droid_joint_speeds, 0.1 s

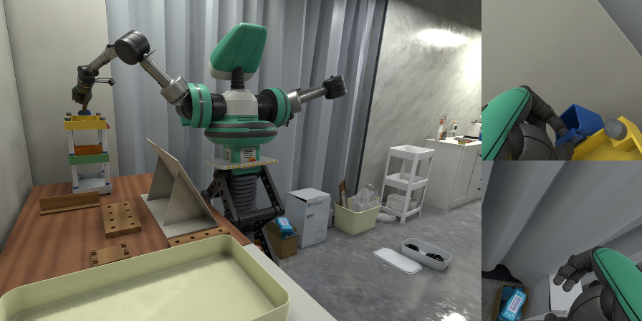R joints 65 137 -61 128 -85 47 -153, 303 -524 296, 1 0 -100, 91 -41 1, 36, tips 15 21 124, 24 73 126, 6 73 126, -10 40 66, -21 39 60. L joints 3 139 -27 87 -25 26 151, 493 595 368, 14 20 -97, -99 -8 -15, 0, tips 14 -36 123, 16 -56 125, 7 -45 63, -10 -43 56, -22 -42 51. Torso joints 273. Base. Camera -1011 601 479, 83 -50 -25, -51 -86 4

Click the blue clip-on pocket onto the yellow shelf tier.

[0.00, 0.00, 0.00, 0.00, 0.00, 0.00, 0.00, 0.63, 0.000, 0.000, 0.000, 0.000, 0.000, 0.000, 0.000, 0.000, 0.000, 0.000, 0.000, 0.000, 0.000, 0.000, 0.000, -0.01, 0.08, -0.09, 0.16, 0.02, -0.20, 0.10, 1.00, 0.000, 0.000, 0.000, 0.000, 0.000, 0.000, 0.000, 0.000, 0.000, 0.000, 0.000, 0.000, 0.000, 0.000, 0.000, 0.000, 0.000, 0.000, 0.00]
